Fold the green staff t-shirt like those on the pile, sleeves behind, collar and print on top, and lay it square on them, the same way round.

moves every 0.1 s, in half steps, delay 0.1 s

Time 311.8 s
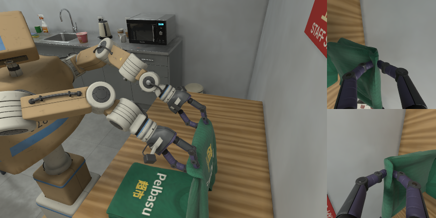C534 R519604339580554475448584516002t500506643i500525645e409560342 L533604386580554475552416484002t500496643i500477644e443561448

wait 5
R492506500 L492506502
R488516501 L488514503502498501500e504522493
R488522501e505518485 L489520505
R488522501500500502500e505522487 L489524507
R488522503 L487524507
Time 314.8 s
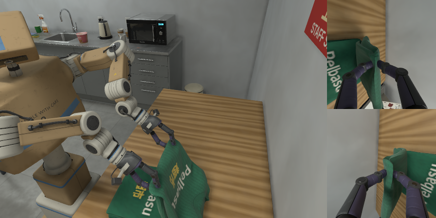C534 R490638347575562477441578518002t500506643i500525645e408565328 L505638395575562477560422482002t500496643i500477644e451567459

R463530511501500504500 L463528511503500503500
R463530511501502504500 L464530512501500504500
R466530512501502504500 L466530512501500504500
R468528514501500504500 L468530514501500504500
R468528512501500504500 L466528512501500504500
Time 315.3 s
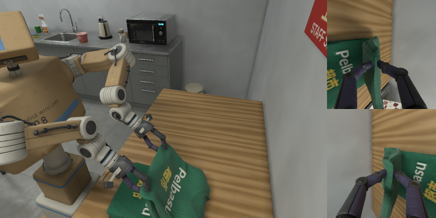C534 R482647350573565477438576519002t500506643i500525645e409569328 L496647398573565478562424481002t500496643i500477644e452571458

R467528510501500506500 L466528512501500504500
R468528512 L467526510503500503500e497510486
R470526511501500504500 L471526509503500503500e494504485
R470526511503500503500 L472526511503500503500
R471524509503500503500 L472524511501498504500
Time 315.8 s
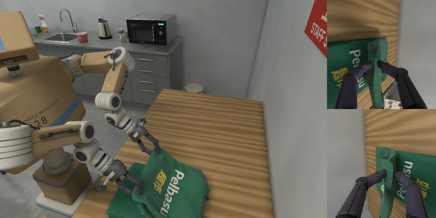C534 R474655353570568478435574520002t500506643i500525645e410573329 L488655400570568478564426480002t500495643i500477644e451573455

R473524508501500504500 L472524511501500504500
R474522510 L473522508501500504500
R476520510500500502500 L475520508501500504500
R477518507501500504500 L477518507501500504500
R477518507e504508507 L478518509
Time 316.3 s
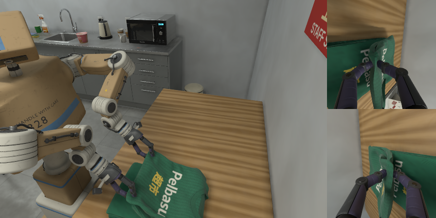C534 R468662355569570479433572520002t500506643i500525645e411577330 L482662403568570479567429479002t500495643i500477644e451577454

R479516507 L479516509500500502500
R481516508500500502500 L479516507501500504500
R483514506501502504500 L483514506
R483512506 L485512506
R489506505 L489506505
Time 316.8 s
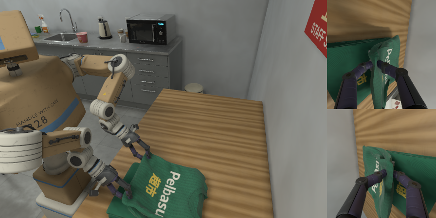C534 R463666356566572479431570521002t500506643i500525645e412579332 L478666404566572479569430479002t500495643i500477644e451580452

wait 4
L498496500
R498496500
L498496500
R499496502 L498496500
R499496502
hold
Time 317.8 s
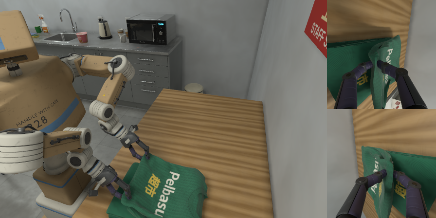C534 R463667357566572479431570521002t500506643i500525645e412580333 L477667404566572480569430479002t500495643i500477644e451581452

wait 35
R495500503502498500500 L495502503500500502500
R491506504502498501500 L493508506
R487512505 L489512505500500502500
R485514506500500502500 L487514505502500501500
R481516508501500504500 L483516506503500503500
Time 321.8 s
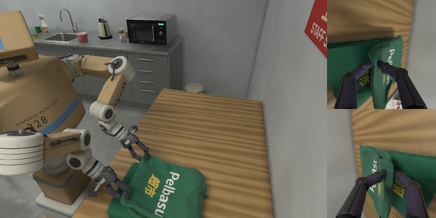C534 R462669357566573480431569521002t500506643i500525645e412581332 L476669405565573480570432479002t500495643i500477644e451582452

R481518506 L481518508501500504500
R479518507501500504500 L479518509501500504500
R477520507501500504500 L478520509501500504500
R476520510501500504500 L475520508501500504500
R476520510501500504500 L475520508501500504500
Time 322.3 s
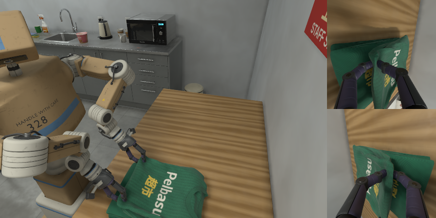C534 R457675359563575481428566522002t500506643i500525645e413585333 L471675407563575481572434478002t500495643i500477644e451586451

R474518510503502505500 L475518508501502506500
R476518510501502506500 L474518510
R476516510501500506500 L474516510501500504500
R475516508 L473514508503500505500
R475514508501500504500 L475514508503500505500
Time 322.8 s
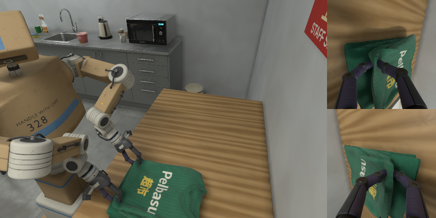C534 R451680361560578482425563523002t500506642i500525645e413589335 L465680409560578481574437477002t500495643i500476644e450590450

R475512508501500504500 L475514508501500506500
R477510507501500506500e501504504 L478510509501500504500
R479508509e501502506 L479508509501500504500e497504495
R481506508501500504500 L481506506501500504500
R483504506 L485504506
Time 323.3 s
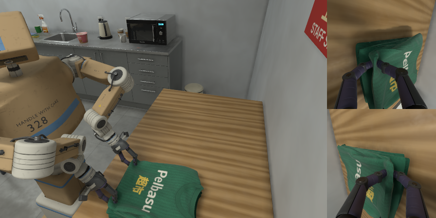C534 R446684363557580483423560523002t500506642i500525645e414591337 L460684410557580482577441476002t500495643i500476645e449592448

L489502505500500502500i500538481
hold
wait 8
R496498501t500518486i500464483 Lt500480486i500536483
Rt500499497i500478492 Lt500499496i500521492
Rt500473503i500501500 Lt500528503i500499500
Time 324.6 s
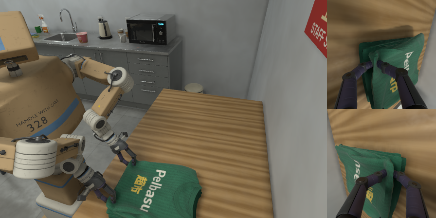C534 R444685363556581483423559523002t500506642i500525645e414592338 L459685411556581483577441476002t500496643i500476645e449593448

Rt500462504i500513502 Lt500539503i500486502
Rt500465503i500519503 Lt500537502i500481503
Rt500478500i500513501 Lt500520500i500486502
Rt500492499i500505500 Lt500506499i500495500
Ri500504500 Li500497500
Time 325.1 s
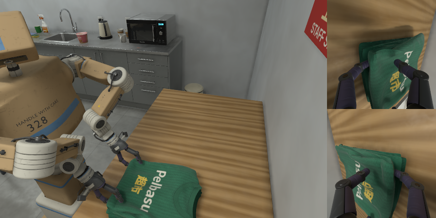C534 R444685363556581483423559523056t500462646i500535646e414592338 L459685411556581483577442476057t500539646i500465646e449592448

Rt500501500 Lt500499500i500497500
Ri500503500
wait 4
Ri500502501
hold
Li500499501
hold
R495496503 L492496502
R485492506 L485492506e491492490
R476486510 L475486508e487480478
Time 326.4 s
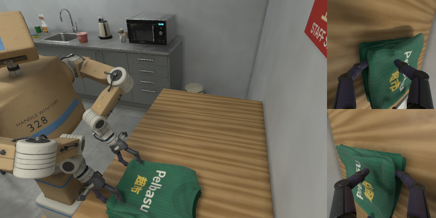C534 R444685363556581483423559524058t500463646i500538647e414592338 L458685411556581482578442476059t500538646i500463647e449592448

R472482511i500500499e504478526 L472482511i500500499e485474471
R472478511i500499499e506466536 L472480511i500501499e481470472
R475476508500500502500e503456530 L478476509500500502500e485464481
R481470506501502506500i500499500e497450515 L483470508503500505500
R484464502502502510500e496452493 L488464509504500509500
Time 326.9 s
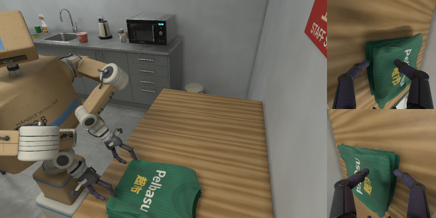C534 R437680365556581483422558524058t500463646i500537646e415586345 L452680413555582482578442475058t500538646i500463646e445585441

R487458497503502512500e491452471 L491458512503500512500e507442523
R488452491503502514500 L495450515503500512500e507430531
R485448489503502514500 L496448517505500511500e512438542
R487442487503502514500 L498444519505500513500e517444556
R491444486503500514500 L500444518503502514500e517448564
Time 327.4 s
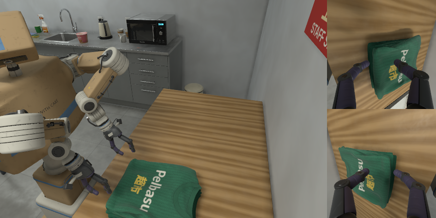C534 R434668363546587485417549527057t500463646i500537646e412572340 L450669417547587485583451474058t500538646i500463646e446571447

R493446487503500512500 L504444516502502510500
R495446487502500508500 L505444513502500508500
R496446484501500506500 L505446513501500506500
R498448484501500506500 L507448513501500506500
R502448483 L511448512
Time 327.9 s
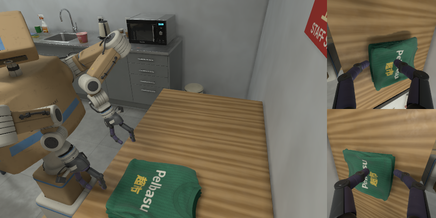C534 R433655360539591487413541528057t500463646i500537646e406560329 L452655421539591486586458472058t500538646i500463646e448558461

R504448483501502504500 L515448511503500503500
R506450482501502504500 L517450510503500503500
R509450484501500504500 L517452510501500506500
R509456484501500504500 L516456509
R510458483501500504500 L518456508501500504500
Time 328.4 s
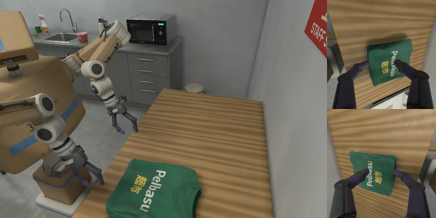C534 R435642355536593488412538529057t500463646i500537646e398552320 L456643423535593487588462471058t500538646i500463646e447550473

R510460483501500504500e476480483 L518460506
R511462485 L517464504502498501500
R511466485500500502500 L517466504502498501500
R511468485e480482494 L517468504500500502500
R509472488500500502500e479478499 L515472505500500502500
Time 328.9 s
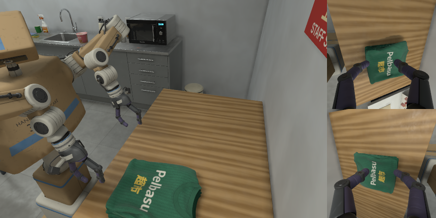C534 R438633350533594489411535529057t500463646i500537646e390546316 L462633424533594489589465471058t500538646i500463646e445546481

R506476492500500502500e486482501 L509478504500500502500
Re494492499 L505486503
R500494500
hold
hold
R496494499t500490500i500510500 L499494502t500509500i500490500
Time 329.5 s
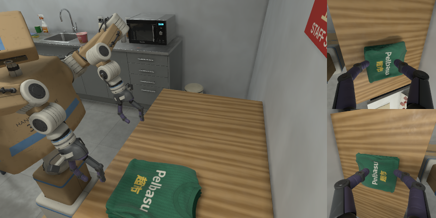C534 R440630349532594489410534529057t500463646i500537646e388544316 L463630425532594489590466471058t500538646i500463646e445545482

R495492495500500498500t500478500i500522500 L499492506500500498500t500521500i500478500
R495490495499500496500t500469500i500532500 L500490508499500496500t500531500i500468500
R495488495499500496500t500473500i500526500 L498488509499500496500t500528500i500474500e494490508
R494486493499500496500t500485500i500517499 L500486508499500496500t500515500i500483499
R494484491499500496500 L500484510499500496500t500505499
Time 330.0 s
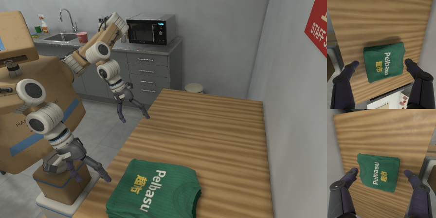C534 R439628348534593489411535529120t500431646i500567647e387543315 L464628426534593489589464471120t500569647i500433647e444544484

R494484491499500496500t500499500 L500484510499500496500t500501500
R494484491497500497500 L501484512499500496500
R493484489497500495500 L501484512499500496500
R493482489499500494500 L501482514497500495500
R493482489499500494500 L501482512499500494500
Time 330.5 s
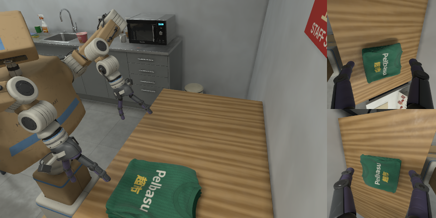C534 R438625345537592487412539528126t500425646i500574646e383541313 L465625429537592488588461472126t500575646i500426646e442542487

R493482489 L501482512499500494500e487486513
R493484489497500497500 L501484512499500496500e482482512
R494484491497500495500 L501484512499500496500e485486514
R494484493 L501484512499500496500e491492512
R494484493499500496500 L500484510499500496500e494494512
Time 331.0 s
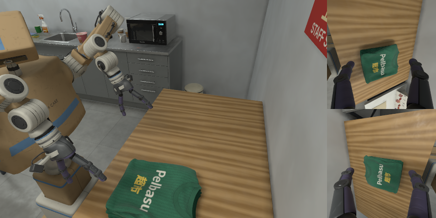C534 R437621342541590486414543528126t500425646i500574646e379540311 L466621432541590486586457472126t500575646i500426646e439538491

R494486491499500496500 L500486510499500496500e496496511
R494488491499500496500 L500488508499500496500e496498511
R494490493 L500490508
R495490497500500498500 L499490506500500498500
hold
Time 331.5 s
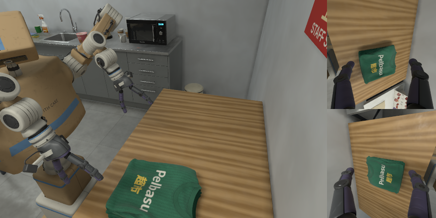C534 R436618340544589485416546527126t500425646i500574646e376539309 L466618434544589485584454473126t500575646i500426646e437537494

R498496500
hold
hold
hold
hold
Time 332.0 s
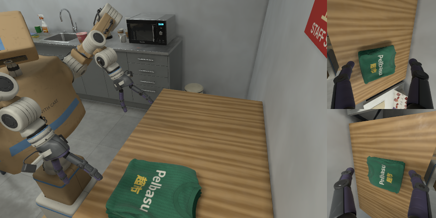C534 R436617339544588485416547527126t500425646i500574646e376539309 L467617434544588485584453473126t500575646i500426646e437537495

hold
hold
hold
hold
hold
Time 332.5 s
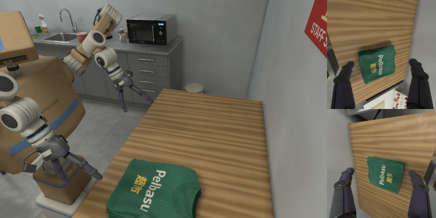C534 R436617339544588485416547527126t500425646i500574646e376539309 L467617434544588485584453473126t500575646i500426646e437537495

done
